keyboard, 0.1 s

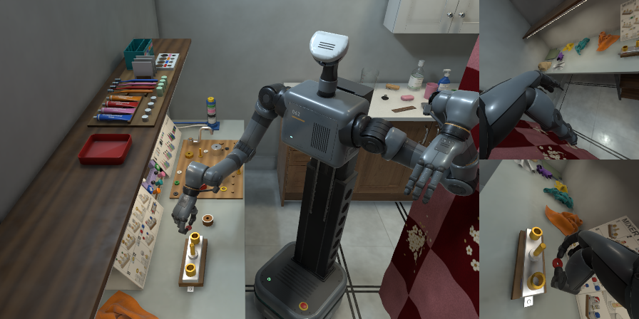R -197 1019 933, 1 100 -1, -53 0 -85, 8, tips 18 29 107, 26 64 109, 6 44 65, -13 42 58. L 485 613 724, 0 100 0, 69 0 72, 96, tips 17 13 122, 29 -106 123, 6 -107 125, -18 -107 121. Base. Camera 1158, 0 60 80, 100 0 0

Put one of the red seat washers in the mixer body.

R> d3 r1 s24 x8
